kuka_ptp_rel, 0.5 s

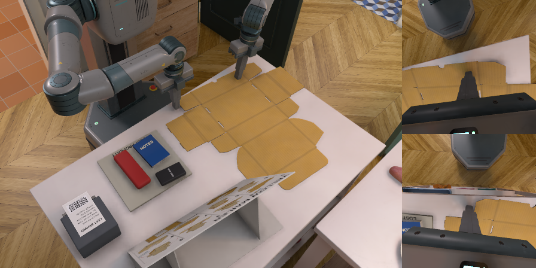R joints 95 34 -90 119 95 -89 93, 508 -115 24, 0 3 -100, 15 99 3, 0. L joints 107 42 -109 113 103 -71 58, 552 174 16, -2 -14 -99, 15 98 -14, 0. Torso joints 554. Base. Camera 1186 -677 1021, -42 43 -80, 69 72 3

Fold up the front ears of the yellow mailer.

R: PTP_REL {A1 -0.43, A2 -1.97, A3 -0.05, A4 -1.07, A5 -0.45, A6 0.16, A7 0.90}
